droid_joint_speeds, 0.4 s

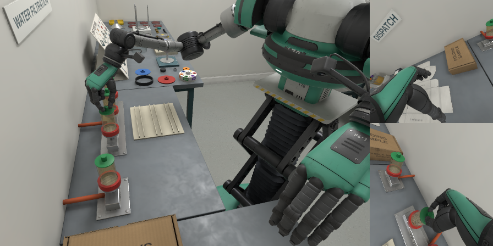R joints 30 46 -16 96 49 -72 4, 555 -324 173, 0 0 -100, 98 21 0, 4, tips 15 32 124, 16 58 125, 6 44 69, -10 41 61, -22 40 55. L joints 102 82 -93 130 66 -69 52, 440 270 287, 1 0 -100, -100 0 -1, 96, tips 15 12 123, 21 -106 124, 4 -106 125, -13 -107 122, -28 -104 102. Torso joints 326. Camera 714 330 585, -48 -64 -60, -82 57 3

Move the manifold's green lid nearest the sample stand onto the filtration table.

[0.01, 0.00, 0.00, 0.00, 0.00, -0.01, 0.00, 1.00, 0.000, 0.004, 0.001, 0.000, 0.000, 0.000, 0.000, 0.000, 0.000, 0.000, 0.000, 0.000, 0.000, 0.000, 0.000, 0.00, 0.00, 0.00, 0.00, 0.00, 0.00, 0.00, 0.00, 0.000, 0.000, 0.000, 0.000, 0.000, 0.000, 0.000, 0.000, 0.000, 0.000, 0.000, 0.000, 0.000, 0.000, 0.000, 0.000]
